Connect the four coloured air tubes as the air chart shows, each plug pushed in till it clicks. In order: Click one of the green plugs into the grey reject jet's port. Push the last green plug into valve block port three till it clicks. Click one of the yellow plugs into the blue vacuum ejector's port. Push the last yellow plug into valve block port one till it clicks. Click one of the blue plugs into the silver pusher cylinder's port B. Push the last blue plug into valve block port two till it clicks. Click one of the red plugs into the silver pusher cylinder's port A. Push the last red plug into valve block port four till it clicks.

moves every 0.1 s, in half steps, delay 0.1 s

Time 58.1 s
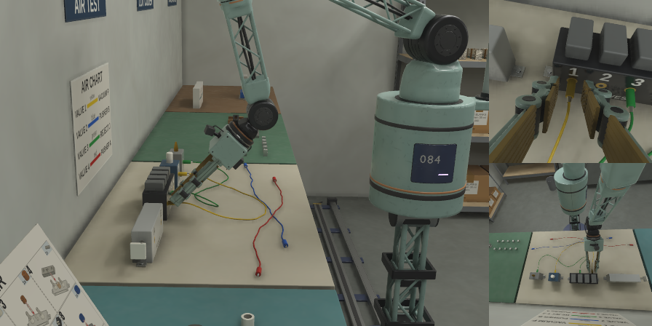C516 R461637654431572497495500600034e500460651

R540456490498468499500
R551458481498462499500
R561470473500460497500
R564478469500460497500
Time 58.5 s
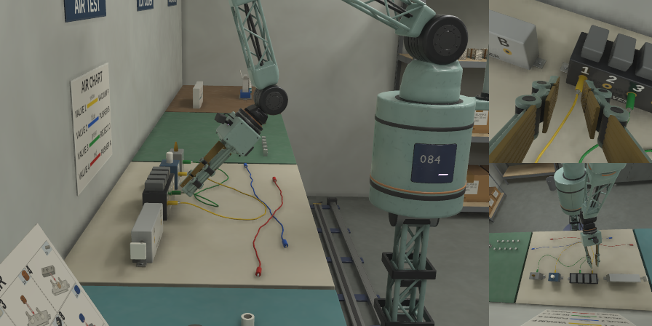C516 R470629651434573483474499596034e502452660

R566484467497460497500
R566490464497458497500
R566494464498458496500
R567496463498458496500
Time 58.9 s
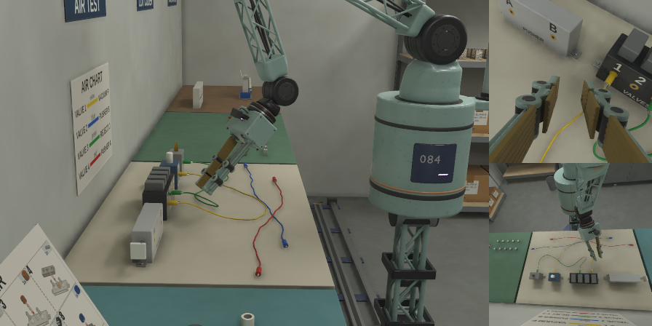C516 R484626645442574467449498586034e503449667

R567498463498458496500
R566500464497458497500
R565500461497458497500
R565504461498460496500
